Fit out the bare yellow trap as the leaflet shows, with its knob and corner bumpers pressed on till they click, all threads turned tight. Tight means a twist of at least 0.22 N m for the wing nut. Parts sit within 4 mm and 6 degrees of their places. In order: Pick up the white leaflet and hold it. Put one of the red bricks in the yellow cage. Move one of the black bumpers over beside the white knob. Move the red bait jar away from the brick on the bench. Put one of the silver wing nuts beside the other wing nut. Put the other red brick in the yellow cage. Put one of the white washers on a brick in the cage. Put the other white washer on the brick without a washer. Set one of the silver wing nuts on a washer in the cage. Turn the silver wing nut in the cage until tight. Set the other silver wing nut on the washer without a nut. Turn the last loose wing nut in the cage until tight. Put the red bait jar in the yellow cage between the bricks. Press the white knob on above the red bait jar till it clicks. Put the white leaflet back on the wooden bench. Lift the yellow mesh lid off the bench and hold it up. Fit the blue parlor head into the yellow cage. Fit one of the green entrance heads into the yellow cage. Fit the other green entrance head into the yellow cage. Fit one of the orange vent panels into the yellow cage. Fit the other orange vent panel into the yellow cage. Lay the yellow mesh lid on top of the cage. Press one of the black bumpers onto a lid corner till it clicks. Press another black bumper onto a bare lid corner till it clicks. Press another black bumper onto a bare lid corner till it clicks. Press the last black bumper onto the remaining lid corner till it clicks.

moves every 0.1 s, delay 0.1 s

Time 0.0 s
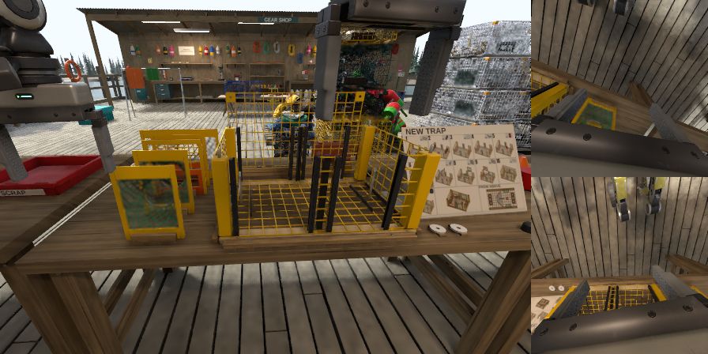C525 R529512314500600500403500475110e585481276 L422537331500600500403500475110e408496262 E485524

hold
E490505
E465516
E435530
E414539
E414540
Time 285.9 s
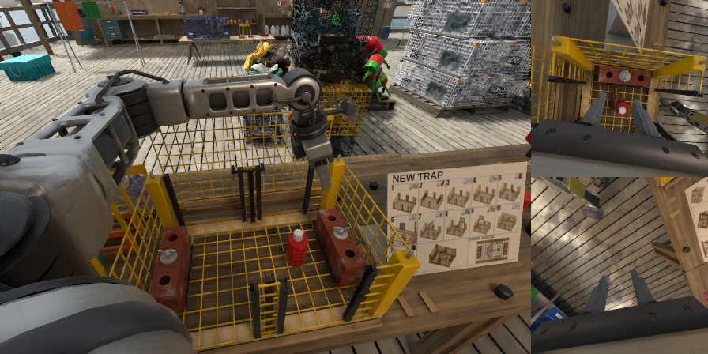C539 R615559236499600499517501599039e614528169 L533585354534594502505500400046e444536338 E540538

L492496508500500498500
L484491516500499496500
L474486525500498493500
L468482532500498491500
L463480537501498490500
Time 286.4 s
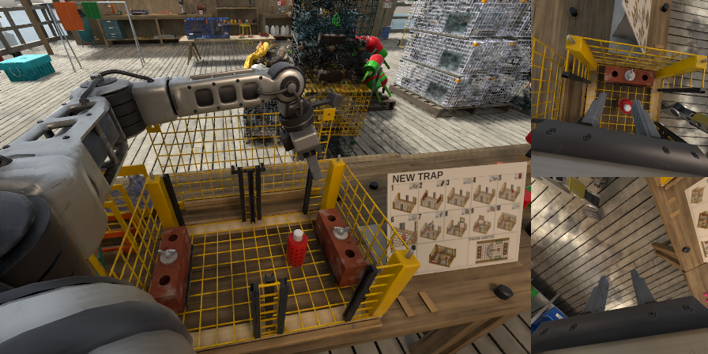C539 R615559236499600499517501599039e614528169 L527581360540592502506500400046e437536336 E540538

L462478538501499489500
L461478539500498489500
L461478539500498490500
L461478539501498490500
L461478539501498489500
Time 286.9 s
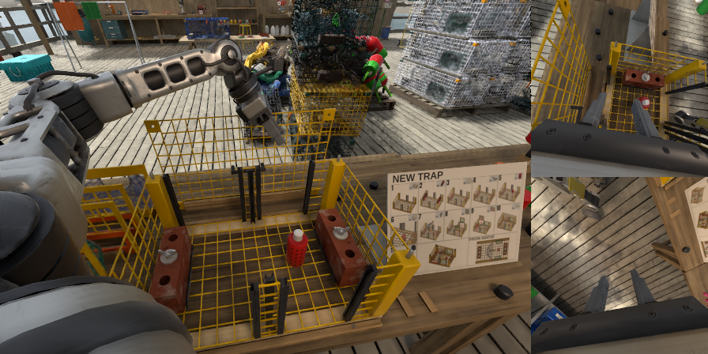C539 R615559236499600499517501599039e614528168 L506569381557582504509499400046e422535330 E540538

L460482540502498489500
L460487540502498489500
L462494539503497490500
L467501534504497491500
L478509523504497495500
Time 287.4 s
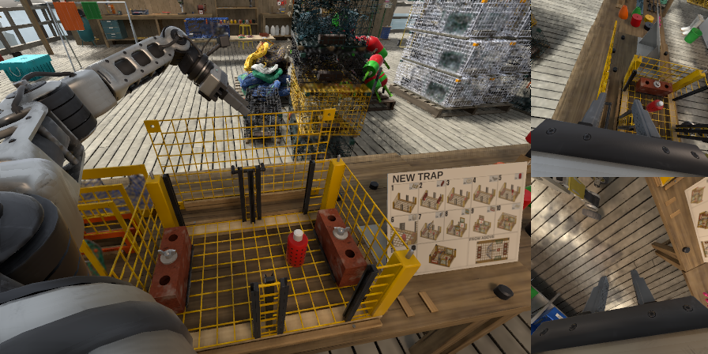C539 R615559236499600499517501599039e614528168 L485561402572569509513500401046e421536330 E540538

L489513512502498498500
L496509504
hold
L500500500
hold
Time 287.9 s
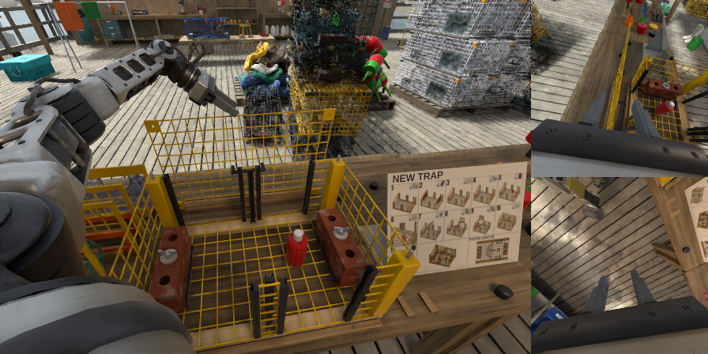C539 R615559236499600499517501599039e614528169 L478565408575564514516502401046e423537330 E540538

hold
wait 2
Le498495499
hold
Le498492500
Re499499499 Le499490500
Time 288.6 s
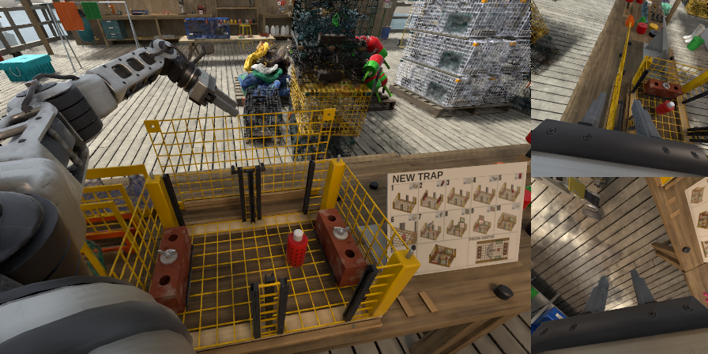C539 R615559236499600499517501599039e614528169 L478565408575565514516502401046e423536330 E540538

hold
Re500502500 Le499492500
hold
Re499500500 Le500491500
hold
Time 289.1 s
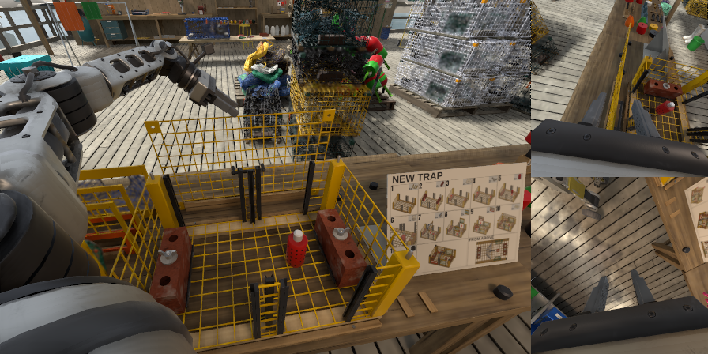C539 R615559236499600499517501599039e614528168 L478565408575565513516502401046e422531330 E540538

Le501492500
Le501489499
hold
Le501495500
hold
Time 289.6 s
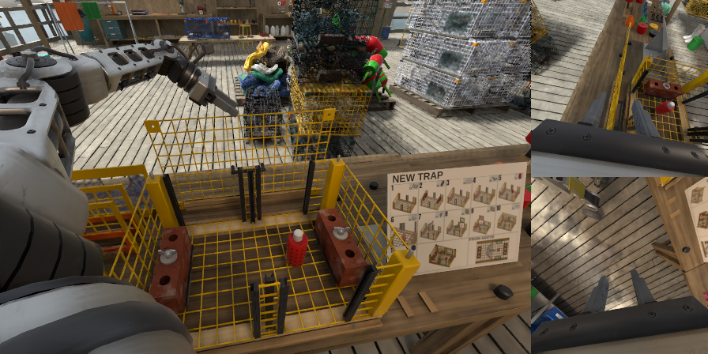C539 R615559236499600499517501599039e614528168 L478565408575565514516502401046e423527330 E540538

hold
hold
L508507501
L516513503
L520516503
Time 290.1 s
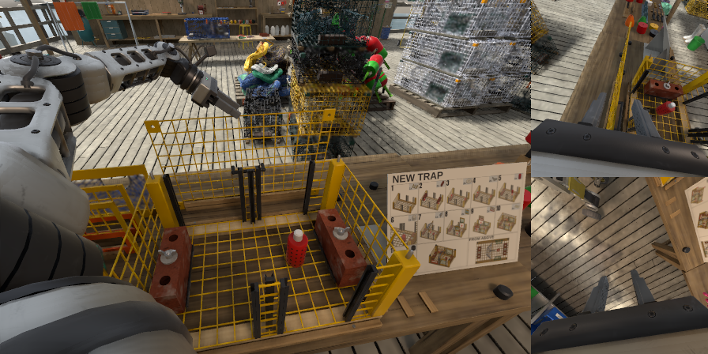C539 R615559236499600499517501599039e614528168 L481567409575565513516502401046e424527331 E540538

L519516503
L517515503
L514512503
L508507502
hold
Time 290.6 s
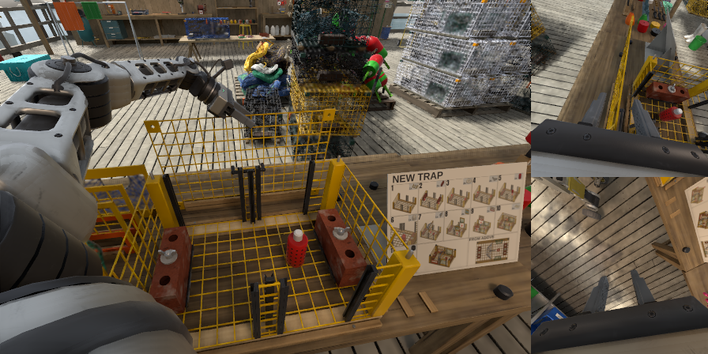C539 R615559236499600499517501599039e614528168 L490574410575565514516502401046e430529334 E540538

hold
L500501500500500499460
L500501500500500499460
L500501500500500500466
hold
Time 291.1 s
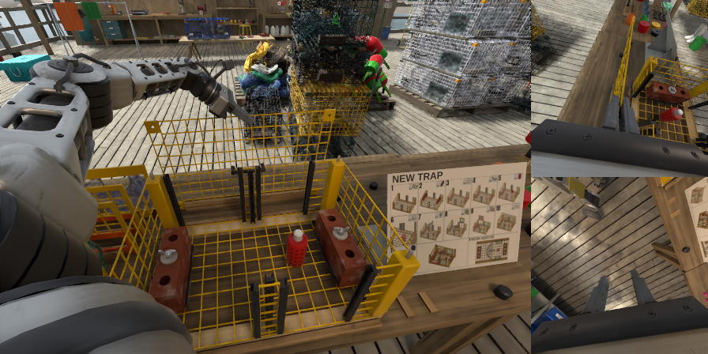C539 R615559236499600499517501599039e614528168 L490574410575564514516502401005e430529334 E540538

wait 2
L500489500
L500476500
L501463500
L502458499
L501457498501500498500e500484499
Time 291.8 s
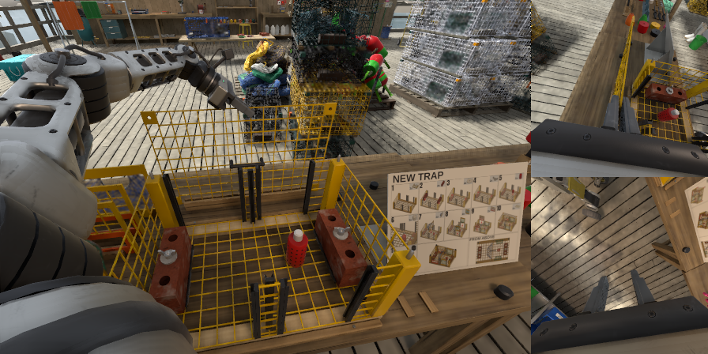C539 R615559236499600499517501599039e614528168 L490567410574566513516502401006e430526333 E540538

L502458497e500484498
L508458492e497484496
L514456487
L520453481
R499500501501501501500 L523451479
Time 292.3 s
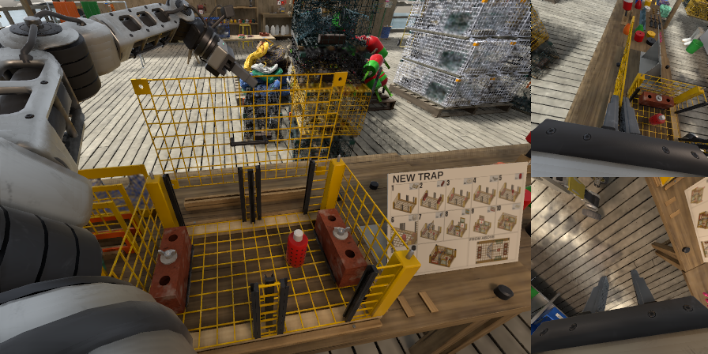C539 R615559236499600499517501599039e614528168 L493544407575565514516502401006e429518331 E540538

R493499511505507504500 L525449481
R486497524510515507500 L525448484
R479495539515524512500 L525448486e518475497
R473494551518530517500 L524449486e520474496
R468492557518533523500 L527454480e516477494
